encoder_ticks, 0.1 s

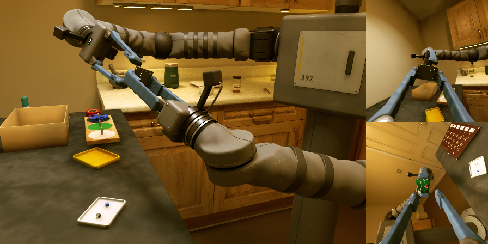R joints 85 57 -75 72 -59 96 -41, 592 -253 266, 1 93 -37, 44 -33 -84, 42. L joints 51 4 -43 68 -55 57 -123, 602 -181 249, -1 -93 36, -95 -11 -30, 48. Camera 940 292 345, -66 -69 -30, -72 69 1
3015,2699,1199,2867,1374,3144,1584,42,2623,2091,1556,2820,1423,2702,654,48

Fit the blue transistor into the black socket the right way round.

3087,2644,1140,2791,1224,3227,1484,42,2617,2162,1544,2871,1468,2703,850,39
